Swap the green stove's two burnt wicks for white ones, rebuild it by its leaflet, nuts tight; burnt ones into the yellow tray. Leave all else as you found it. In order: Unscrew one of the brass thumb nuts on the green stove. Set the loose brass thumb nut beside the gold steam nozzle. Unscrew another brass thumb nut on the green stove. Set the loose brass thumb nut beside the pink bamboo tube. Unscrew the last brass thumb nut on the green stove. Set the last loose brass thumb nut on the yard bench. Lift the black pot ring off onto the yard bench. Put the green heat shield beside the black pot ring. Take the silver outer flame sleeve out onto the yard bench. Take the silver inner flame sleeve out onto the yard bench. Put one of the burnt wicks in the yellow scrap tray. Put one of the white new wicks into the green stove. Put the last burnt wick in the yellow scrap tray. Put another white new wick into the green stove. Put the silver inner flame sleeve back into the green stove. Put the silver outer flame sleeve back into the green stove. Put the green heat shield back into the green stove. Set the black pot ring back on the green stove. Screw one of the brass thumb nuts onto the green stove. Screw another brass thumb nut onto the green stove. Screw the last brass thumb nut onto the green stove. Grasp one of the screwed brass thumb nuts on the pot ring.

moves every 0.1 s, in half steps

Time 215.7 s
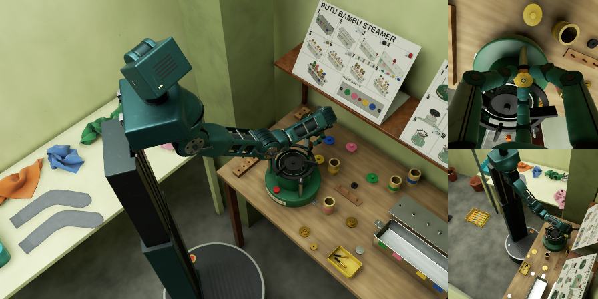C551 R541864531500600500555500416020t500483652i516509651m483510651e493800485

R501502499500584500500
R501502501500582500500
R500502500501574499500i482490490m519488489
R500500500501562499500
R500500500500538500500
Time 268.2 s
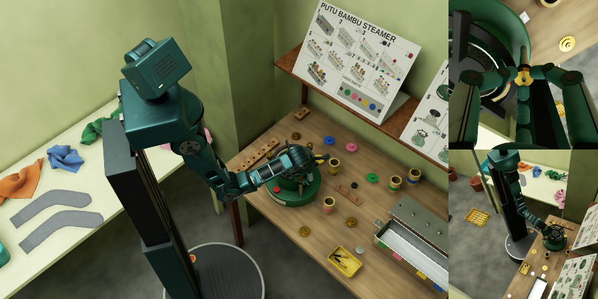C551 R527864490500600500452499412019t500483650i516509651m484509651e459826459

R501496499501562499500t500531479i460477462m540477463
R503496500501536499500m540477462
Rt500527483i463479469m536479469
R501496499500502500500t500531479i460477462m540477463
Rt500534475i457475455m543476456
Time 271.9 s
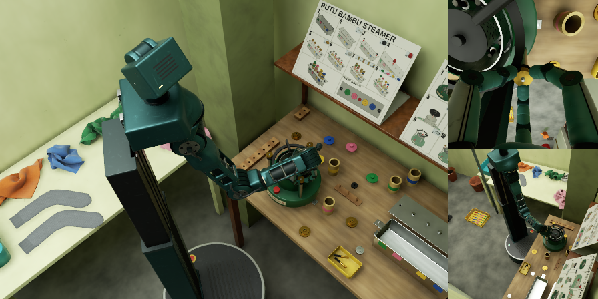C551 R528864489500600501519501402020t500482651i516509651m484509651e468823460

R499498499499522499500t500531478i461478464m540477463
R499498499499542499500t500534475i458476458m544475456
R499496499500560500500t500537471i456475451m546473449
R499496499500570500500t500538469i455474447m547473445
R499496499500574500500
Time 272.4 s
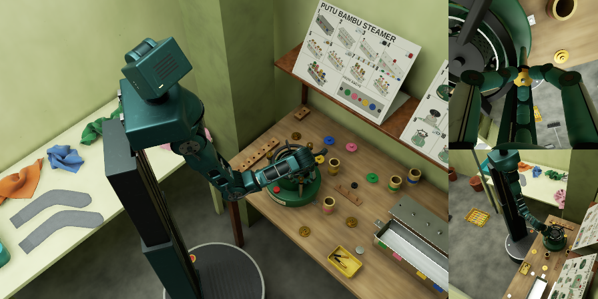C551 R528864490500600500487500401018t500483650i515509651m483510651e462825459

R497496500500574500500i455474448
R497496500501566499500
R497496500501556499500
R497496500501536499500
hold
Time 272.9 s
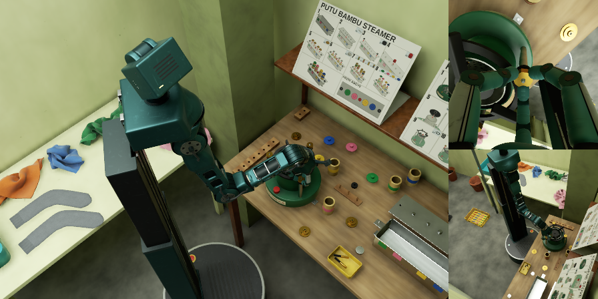C551 R528864489499600500435500424018t500484650i515509651m483510651e456826459

hold
hold
R496496502499534499500
R496496502499562499500
R497496503501550499500
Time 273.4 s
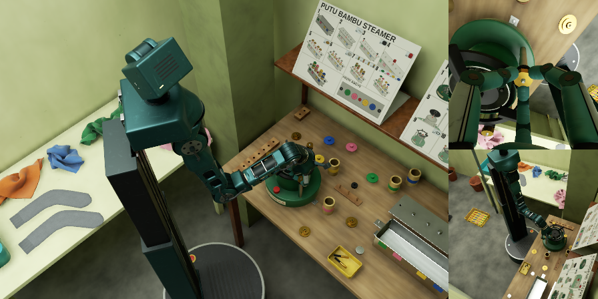C551 R528864489500600499420499440018t500484650i515509651m483510651e454827460

R497496503501522499500
hold
R497496503500504500500
hold
Rt500530479i461479464m541476462
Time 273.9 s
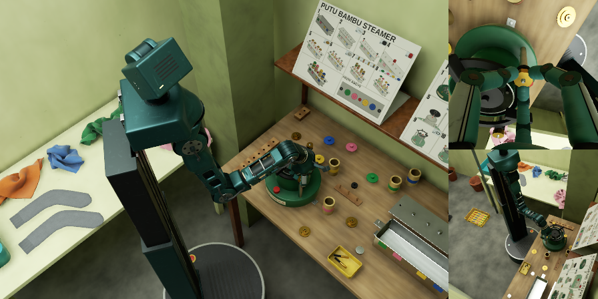C551 R528864489500600500415500447018t500484649i515509651m483510651e453827460

Rt500511494i484491491m517490491
R497494503t500499500i500500501m500500501
Rt500499500i501500500m499500500
Rt500500499i500500499m499501499
Rt500499499i500500498m499501499
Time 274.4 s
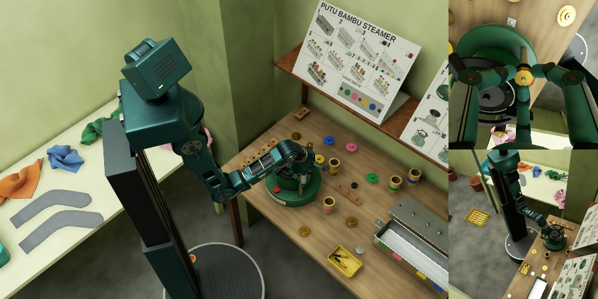C551 R528864489500600500415500448025t500480650i518511652m481511652e453827460

R500494500t500495500i504503499m495503500
R499474499t500485502i512507500m489506501
R501450493500498500500t500483502i516509500m487508500
R508434464500496500500t500488502i511506501m490506501
R515434435
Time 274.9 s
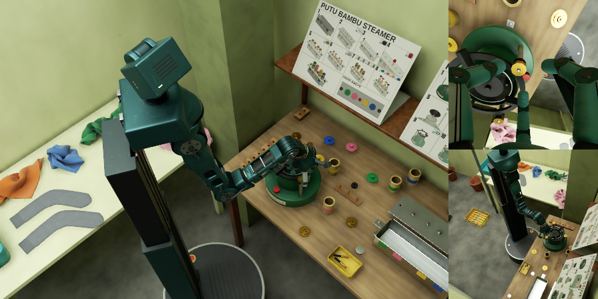C551 R528855487500600500415500447056t500464652i532519652m469518652e456826460

R516446431
R514464443499498501500
R507482466
R502494489
hold
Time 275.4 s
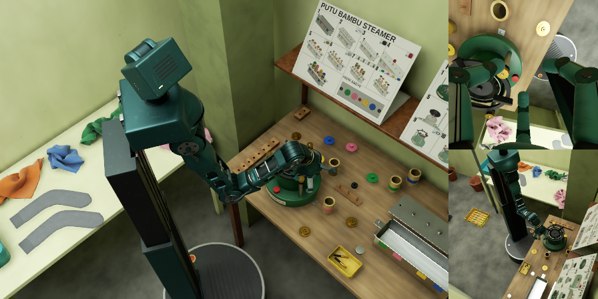C551 R531846475500600500416500446059t500462652i533519652m467519653e461825458

hold
hold
hold
R487502518500488500500t500505500i495497500m505497500
R472506540500474500500i491495500
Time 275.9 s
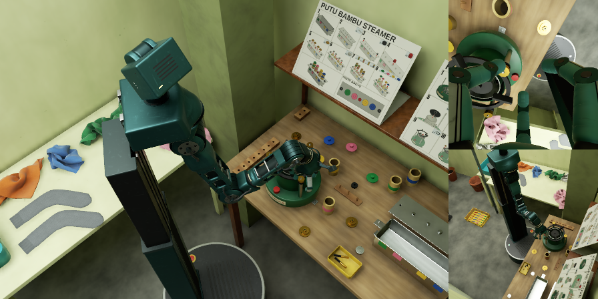C551 R529847477500600500419500441054t500465652i531518652m469518653e461825458

R454512566500456500500t500505500i496498500m505497500
R442514582500446500500t500505500i496498500m505497500
R434516591501440501500t500501500i499499500m502499499
R434516594501438501500t500513496i483490494m517490493
R436516593501436501500t500502500i499499500m502499500
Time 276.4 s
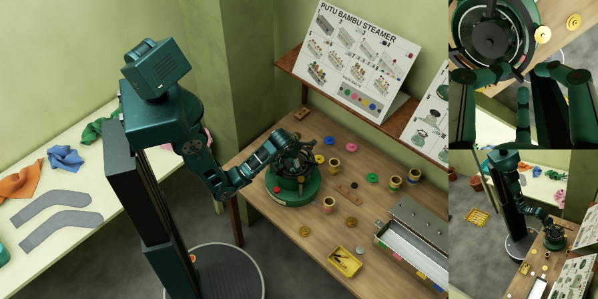C551 R515850497500600499453499412037t500472652i523513651m477513651e454827461

R436518593501436501500t500510497i488493495m512493495
R437522591501436501500t500496502i506504503m493504503
R441526587501438501500
R454534566501446501500
R471542541501458501500m497502501
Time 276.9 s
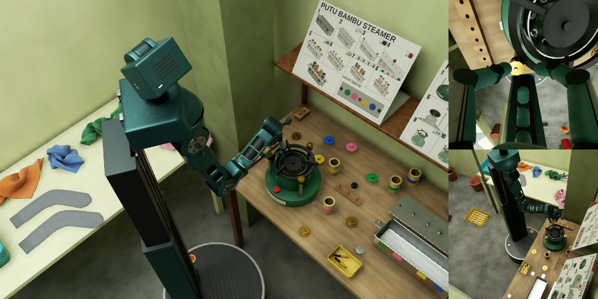C551 R500857519500600499507499400037t500473652i523513652m476514652e453826466

R487542518503474500500t500499500
R496534504
R500520500501498501500
hold
hold
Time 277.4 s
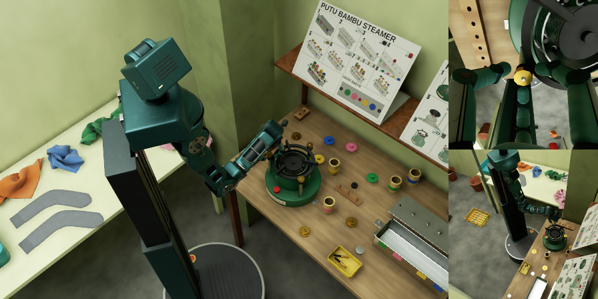C551 R498864522500600500518500402039t500472652i524514653m476514652e452826466

hold
Rt500505500i495497500m505497500
Rt500511500i490494500m510494500
Rt500505498i492496497m507496497
Rt500521490i474485484m526485484
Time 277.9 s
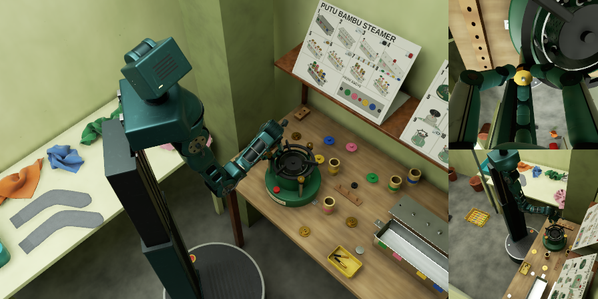C551 R498864522500600500518500402024t500480651i517510652m482510652e452826466

R500500500t500534477i459476462m541476463
Rt500538472i456474454m544474455
R501498501500512500500t500533478i460477463m539477464
R501496501500536500500t500530481i462478468m536479469
R501496501501556499500t500531479i460477464m538478466
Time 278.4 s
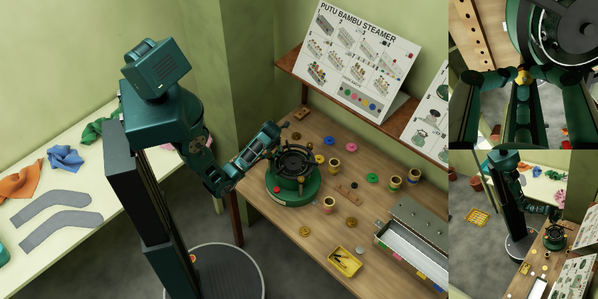C551 R498864522500600500502500400019t500483650i517510651m485509650e451827465

R501498499501562499500t500534475i456475456m541476459
R503498497500550500500t500537471i453473447m544475452
R503498497500528500500t500538469i452472443m545474449
Rm545474450
Rt500537470i452472445
hold
Rt500521488i469482478m528484480
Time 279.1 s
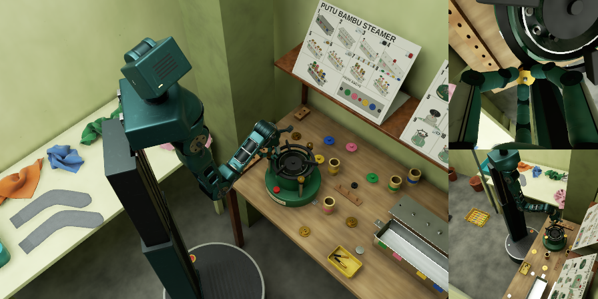C551 R498864522500600500475500403018t500484649i517510651m485508650e447828463

R503496494t500500501i499500500m501500500
Rt500499500i501500500m499500500
Rt500499500
R503498497t500500498i501500499m500500499
Rt500499499i502501500m499500500
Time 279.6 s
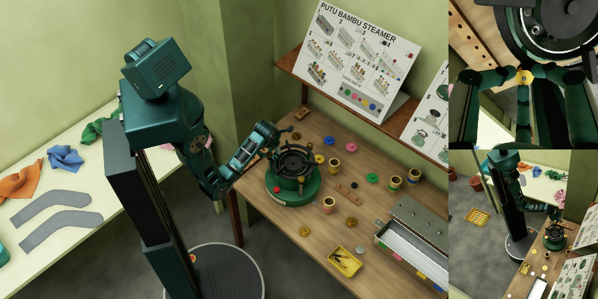C551 R498863522500600500474500403025t500480650i519511652m482510651e447828463

R500486497t500491500i508505500m492505500
R499460499500498500500t500481502i513507501m484509501
R481440507500496500500t500483502i512507501
R450432517500496500500t500491501m491505501
R432440522499496501500i503502500
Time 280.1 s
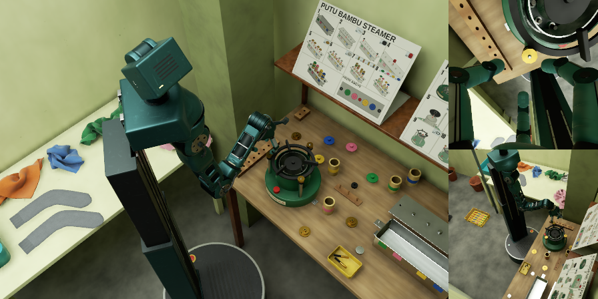C551 R492851524501600500476501403059t500462652i532519653m467519652e448827465

R434456519
R453474514
R479488505
hold
R503500500
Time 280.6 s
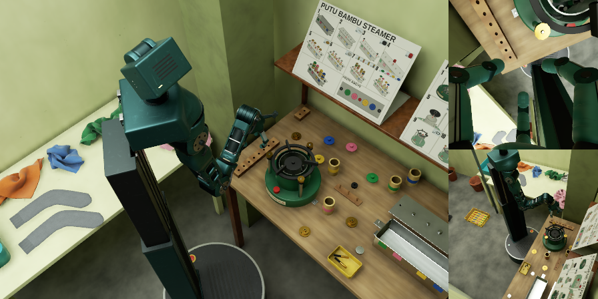C551 R484846526500600500477500403059t500462652i533519653m467519652e447827467

hold
hold
hold
hold
hold
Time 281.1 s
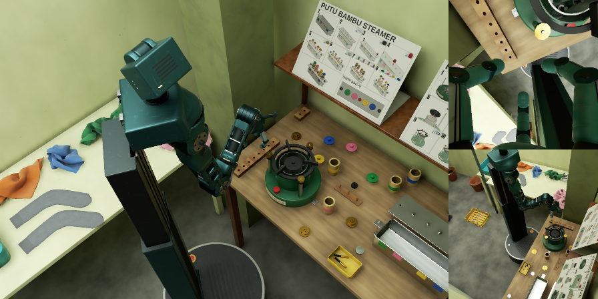C551 R484846526500600500477500403059t500462652i533519653m467519652e447827467

hold
hold
hold
hold
hold
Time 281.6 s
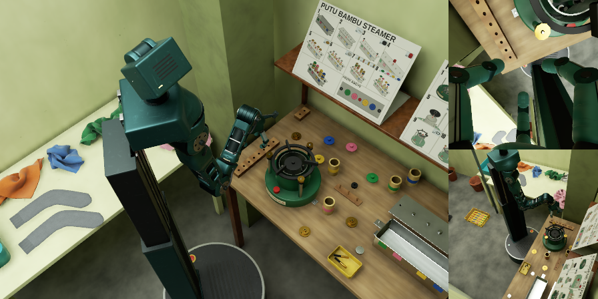C551 R484846526500600500477500403059t500462652i533519653m467519652e447827467

done
